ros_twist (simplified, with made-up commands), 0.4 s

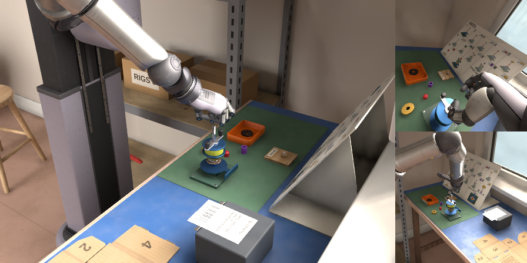R 448 -79 153, -17 33 -93, 89 47 0, 13, tips 14 22 91, 14 58 92, 5 36 62, -8 34 55. Base. Camera 931 -831 652, -50 70 -51, 82 57 -1

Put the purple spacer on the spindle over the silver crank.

twist: {linear: {x: 0.001, y: 0.000, z: 0.001}, angular: {x: 0.00, y: 0.00, z: 0.00}}
gripper: {position: 0.059}
thumb: {thumb_x: 0.001, thumb_y: -0.066, thumb_z: 0.035}
index: {index_x: 0.006, index_y: 0.066, index_z: 0.035}
middle: {middle_x: -0.002, middle_y: 0.083, middle_z: 0.102}
ring: {ring_x: 0.000, ring_y: 0.000, ring_z: 0.000}
cmd_vel: {linear: {x: 0.000, y: 0.000}, angular: {z: 0.000}}
